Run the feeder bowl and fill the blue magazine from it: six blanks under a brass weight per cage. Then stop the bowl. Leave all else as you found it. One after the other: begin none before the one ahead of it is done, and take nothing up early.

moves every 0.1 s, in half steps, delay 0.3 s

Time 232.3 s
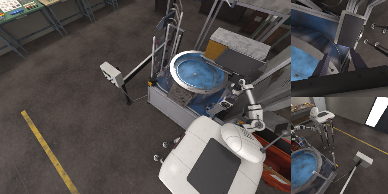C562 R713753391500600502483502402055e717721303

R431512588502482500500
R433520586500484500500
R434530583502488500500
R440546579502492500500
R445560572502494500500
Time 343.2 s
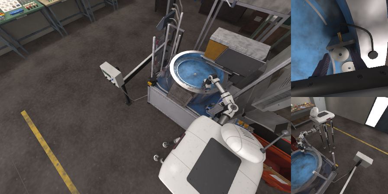C562 R681792431500600502503502400054e700740341

R500502500500500500490
R500502500500500500490
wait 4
R500482500
R500458500
R502426498
R505406493
R516396483
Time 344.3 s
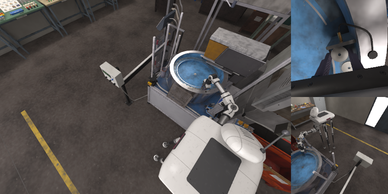C562 R681791431500600502503502400045e700739341

R525400470
R541414451500502500500
R551428437498506500500
R561446425498508500500
R566460420498510500500
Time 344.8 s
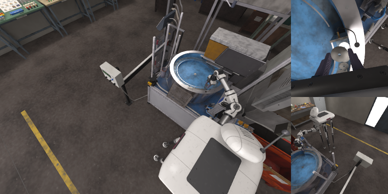C562 R684768428500600503503503400045e698728339

R570474416498514500500
R569482414498518500500
R571492412498518500500
R571496414500518502500
R571500414500518502500
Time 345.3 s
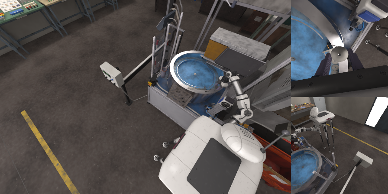C562 R701754406500600502494502400045e712721316

R571500414498518500500
R571500414498516500500
R571500414498516500500
R571500412498518500500
R571500412498518500500
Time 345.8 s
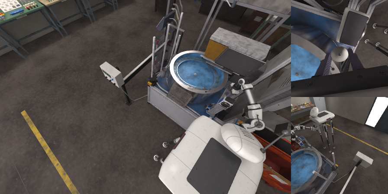C562 R718753386500600502479502402045e719721298

R569500414498518500500
R569500414498518500500
R571500414500518500500
R571502414500518500500
R571506414498518500500
